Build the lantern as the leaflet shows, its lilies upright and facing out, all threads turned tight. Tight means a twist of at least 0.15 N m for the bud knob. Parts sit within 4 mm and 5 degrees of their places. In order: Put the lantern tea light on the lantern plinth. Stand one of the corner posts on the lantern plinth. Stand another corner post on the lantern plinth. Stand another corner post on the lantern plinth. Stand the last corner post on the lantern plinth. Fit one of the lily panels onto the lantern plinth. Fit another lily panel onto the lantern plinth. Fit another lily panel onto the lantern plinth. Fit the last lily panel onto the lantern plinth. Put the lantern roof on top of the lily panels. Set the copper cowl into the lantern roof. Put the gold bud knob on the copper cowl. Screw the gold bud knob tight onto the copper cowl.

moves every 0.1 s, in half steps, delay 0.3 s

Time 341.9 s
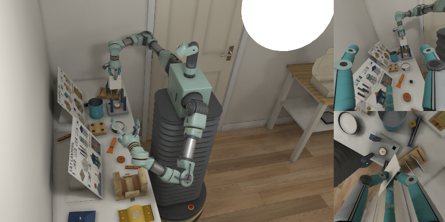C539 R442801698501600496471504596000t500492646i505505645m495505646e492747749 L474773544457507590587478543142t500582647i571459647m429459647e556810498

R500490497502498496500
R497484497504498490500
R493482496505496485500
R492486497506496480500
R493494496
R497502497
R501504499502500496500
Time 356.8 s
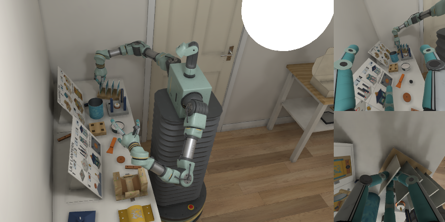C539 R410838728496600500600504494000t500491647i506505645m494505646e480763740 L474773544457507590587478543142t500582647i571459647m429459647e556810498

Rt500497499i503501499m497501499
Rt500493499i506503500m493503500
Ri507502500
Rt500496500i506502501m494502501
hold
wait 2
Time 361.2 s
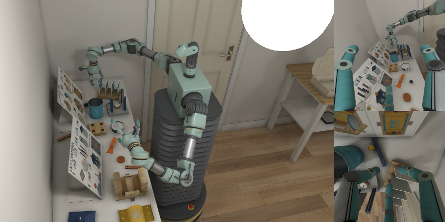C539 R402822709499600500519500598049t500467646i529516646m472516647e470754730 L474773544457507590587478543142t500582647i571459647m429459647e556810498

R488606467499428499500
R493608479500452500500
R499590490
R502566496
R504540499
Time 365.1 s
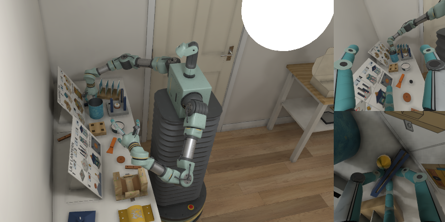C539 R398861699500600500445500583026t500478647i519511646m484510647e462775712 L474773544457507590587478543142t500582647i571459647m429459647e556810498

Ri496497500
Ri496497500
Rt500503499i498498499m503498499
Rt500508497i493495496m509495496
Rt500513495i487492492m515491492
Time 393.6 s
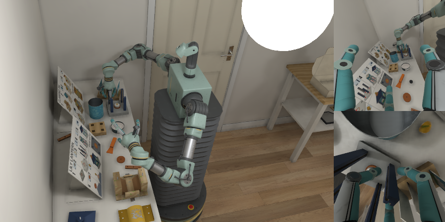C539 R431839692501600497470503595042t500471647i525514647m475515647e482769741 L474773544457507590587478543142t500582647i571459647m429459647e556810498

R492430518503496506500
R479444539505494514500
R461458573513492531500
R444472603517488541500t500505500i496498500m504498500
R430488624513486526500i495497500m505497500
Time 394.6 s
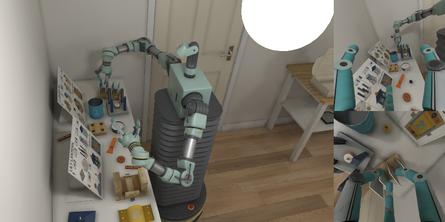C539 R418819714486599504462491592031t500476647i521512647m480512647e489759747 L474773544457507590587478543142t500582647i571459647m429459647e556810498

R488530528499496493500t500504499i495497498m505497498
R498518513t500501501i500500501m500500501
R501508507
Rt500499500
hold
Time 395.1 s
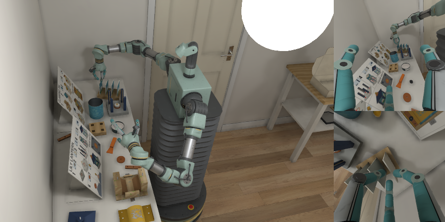C539 R410827727500600500456500590020t500482646i515509646m485509646e480761740 L474773544457507590587478543142t500582647i571459647m429459647e556810498

hold
hold
hold
R504496499
hold
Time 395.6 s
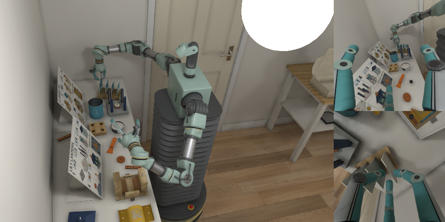C539 R410828728500600500456500590022t500481646i516510647m484509647e479762739 L474773544457507590587478543142t500582647i571459647m429459647e556810498

hold
R504502499
R504508499
R506516497
R504522499i499499499m501499499
R503530497t500503499i494497498m505497498
R501536499t500502500i499499500m501499500
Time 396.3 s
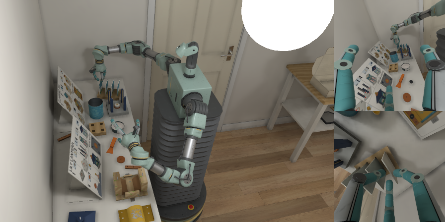C539 R410829728500600500456500590022t500481646i516510647m484509647e480762739 L474773544457507590587478543142t500582647i571459647m429459647e556810498

R501534499t500504499i495497498m505497498
R503528500t500501501i499499501m501499501
R504520499t500503501i497498501m503499501
R504512499t500503501i498499501m502499501
Rt500505500i496498500m504498500
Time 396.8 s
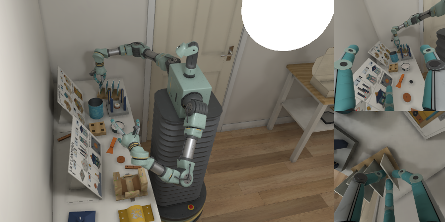C539 R410836728500600500456500590014t500484646i512507645m488507645e479765739 L474773544457507590587478543142t500582647i571459647m429459647e556810498

Rt500505500i495497500m504497500
Rt500505500i498499500m504497500
Rt500506500i500500499m500501500
Rt500506499i500500499m499501499
Rt500505497i492495496m507497496
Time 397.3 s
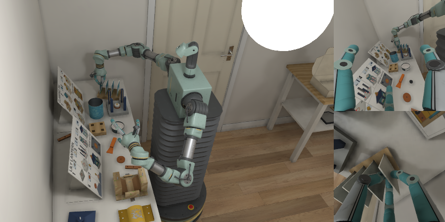C539 R410838728500600500456500590006t500489647i510505648m491505647e479766738 L474773544457507590587478543142t500582647i571459647m429459647e556810498

Rt500507495i485491492m513492493
Rt500511493i480488488m517490490
R503492500t500512493
R503470500i482490489
R503440497500502500500
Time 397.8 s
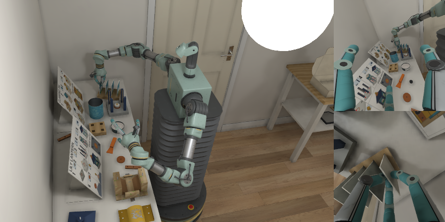C539 R410838728500600500456500590001t500493646i509505647m493503646e479766738 L474773544457507590587478543142t500582647i571459647m429459647e556810498

R504396493499510501500
R509362486499524501500
R518348472500548506500
R527354458501572513500
R532374447501592521500
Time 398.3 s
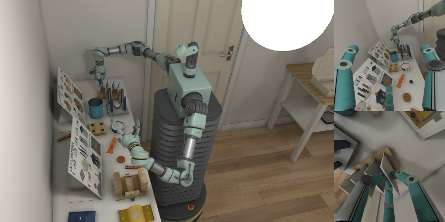C539 R410829727500600500458500591000t500493646i508505647m494502645e480763739 L474773544457507590587478543142t500582647i571459647m429459647e556810498

R535396441499604528500
R538414439495608535500
R538428436492612538500
R540440435486612538500
R538448433478614532500
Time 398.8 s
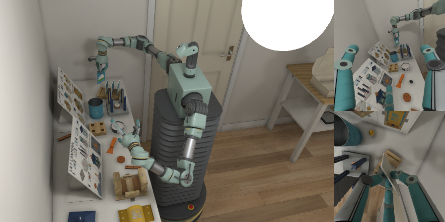C539 R414804719489599503508498600000t500493646i508505647m494502645e485755744 L474773544457507590587478543142t500582647i571459647m429459647e556810498

R538456433471614522500
R536462433466614508500
R534470434462614492500
R533476436461614479500
R531482437463612469500
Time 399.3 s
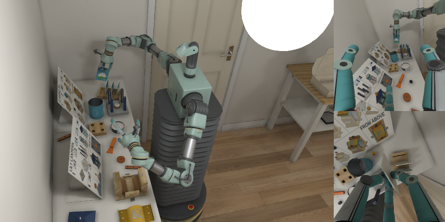C539 R421793706472596507573516567000t500493646i508505647m494502645e489754748 L474773544457507590587478543142t500582647i571459647m429459647e556810498

R530490439466612464500
R530500439471612461500
R531510440477610461500e459512462
R530526444484602466500e468518469
R528540451491588473500
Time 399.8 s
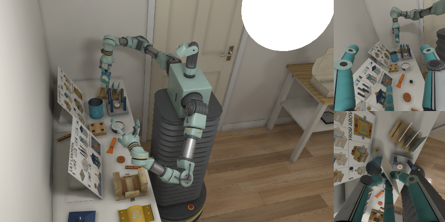C539 R427790694490599499599510495000t500493646i508505647m494502645e482755742 L474773544457507590587478543142t500582647i571459647m429459647e556810498

R521546464495564483500
R515544478499540490500
R509532489499522496500
R504520496
hold
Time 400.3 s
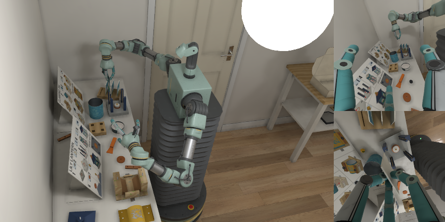C539 R432796684506599491579489439000t500493646i508505647m494502645e477759737 L474773544457507590587478543142t500582647i571459647m429459647e555811498

hold
hold
hold
hold
hold
hold
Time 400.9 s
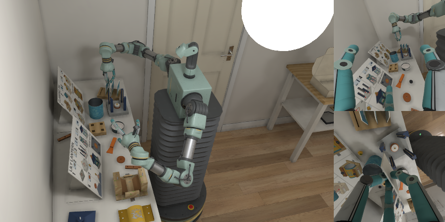C539 R433800683507599490574488434000t500493646i508505647m494502645e477762737 L474773544457507590587478543142t500582647i571459647m429459647e555811498

R503504500500494500500
R503508500499488499500
R503512500500486497500
R501512499
R501512499
R501510501
R500506506
R501502510
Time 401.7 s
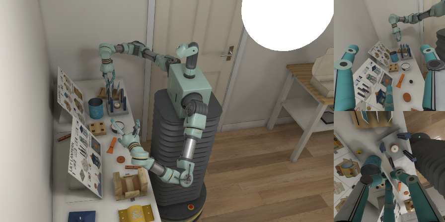C539 R433802683508599490578487439000t500493646i508505647m494502645e477762737 L474773544457507590587478543142t500582647i571459647m429459647e555811498

R504500513
R508498512
R504498513500504500500
R498496510500506500500
R497498503506506503500
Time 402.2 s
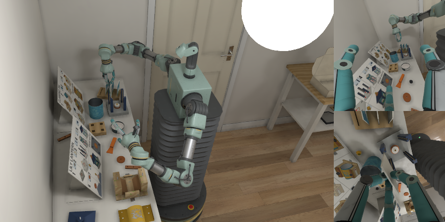C539 R433804684509599490578487439000t500493646i508505647m494502645e477763737 L474773544457507590587478543142t500582647i571459647m429459647e555811498

R502500493510504504500
R505504485517502506500
R508504482518500505500
R509504480514500503500
R509502483508500503500
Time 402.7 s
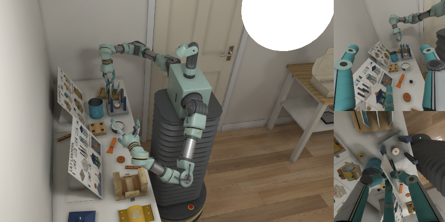C539 R432804685507599493577490437000t500493646i508505647m494502645e478763737 L474773544457507590587478543142t500582647i571459647m429459647e555811498

R510502488504494502500
R510502493501488501500
R509504497
R504504499
R503506500500500500500
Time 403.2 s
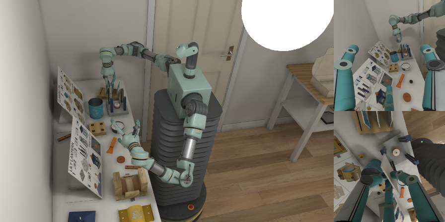C539 R434805682505600501578496437000t500493646i508505647m494502645e475762735 L474773544457507590587478543142t500582647i571459647m429459647e555811498

R501506499500504500500
R501506499
hold
hold
hold
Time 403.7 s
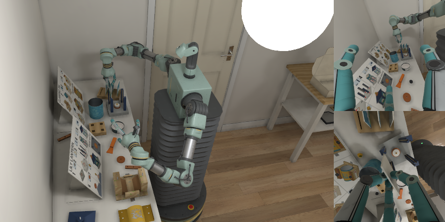C539 R434807682505600501579497439000t500493646i508505647m494502645e475763735 L474773544457507590587478543142t500582647i571459647m429459647e555811498

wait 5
R501514501t500509495i485491491m513494493
R501534501t500508495i488492492m510496494
R501564501t500507496i489493494m509496495
R503586500t500506497i490494495m508497496
R503600500t500505497i491495495m507498496
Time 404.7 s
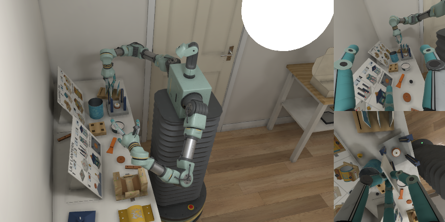C539 R434808682505600501579497439000t500492646i508505647m494502646e475764735 L474773544457507590587478543142t500582647i571459647m429459647e555811498

R503602500m507498497
R501586501i491495495m506498497
R501566501t500505498i492496496
R501544501500502500500m506499497
R503528500
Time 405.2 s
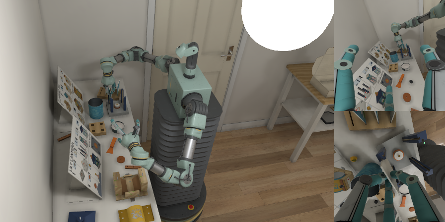C539 R434825682505600501579496439001t500492646i509505647m493502646e477772735 L474773544457507590587478543142t500582647i571459647m429459647e555811498

R503516500
R503506500500500500500t500504498
hold
hold
Rt500502499i496498498m503499499
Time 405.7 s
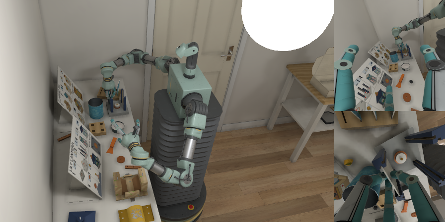C539 R434833682505600501578496438001t500492647i509505647m493502646e478776734 L474773544457507590587478543142t500582647i571459647m429459647e555811498

Rt500501500i499500500m501500500
Rt500499500i501501500m499501500
Rt500497500i502501500m498502500
Rt500496499i503502499m497502499
Rt500493500i506503499m493505500
Ri504502499
Rm496504501
Rt500499500
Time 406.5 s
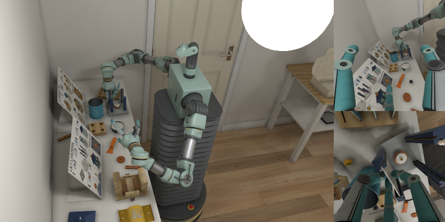C539 R434834682506600501578496438008t500488646i512507647m491504646e478777734 L474773544457507590587478543142t500582647i571459647m429459647e555811498

hold
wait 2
R503484500
R503460500
R501428507501498501500t500498500i501501500m498501500
R498398518500492503500
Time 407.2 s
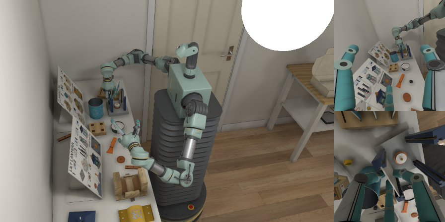C539 R434834682505600501578496438018t500483647i515509647m486508646e478777734 L474773544457507590587478543142t500582647i571459647m429459647e555811498

R492396546504482516500
R485424583508468534500i501500500
R480460615513456546500
R475488637519448546500
R471506644515446524500
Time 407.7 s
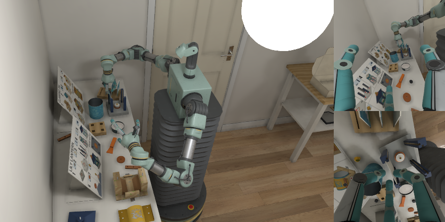C539 R432819686501600502582500442021t500481647i516510647m484509646e478770736 L474773544457507590587478543142t500582647i571459647m429459647e555811498

R465518646506446492500
R464532636497448467500
R467542619491454462500
R475546590492464469500
R486544560496476482500
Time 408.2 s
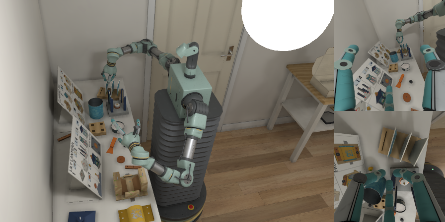C539 R426818712484599506595517473022t500481647i517509647m484509646e493763749 L474773544457507590587478543142t500582647i571459647m429459647e555811498

R495534535497486491500
R501524516500492497500
hold
R501504501
hold
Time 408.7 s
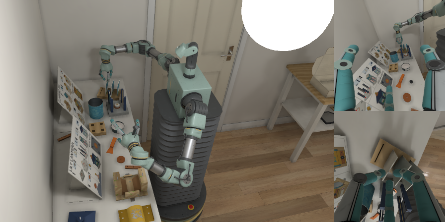C539 R422827727500600500600500492022t500481647i517509647m484509646e490764747 L474773544457507590587478543142t500582647i571459647m429459647e555811498

hold
hold
hold
hold
hold
R503502500
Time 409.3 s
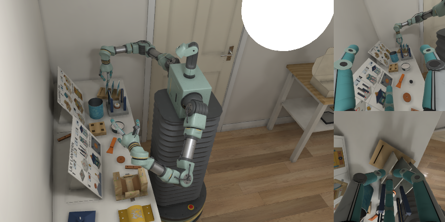C539 R422828727500600500600500493022t500481647i517509647m484509646e490765747 L474773544457507590587478543142t500582647i571459647m429459647e555811498

R503508500
R501516499499500501500
R503522497t500501500
R503530497t500504498i495497498m504498498
R504536499t500501500i498499500m501499500
R503536500t500503499i496498499m504498499
R503530500t500502501i499499501m501500501
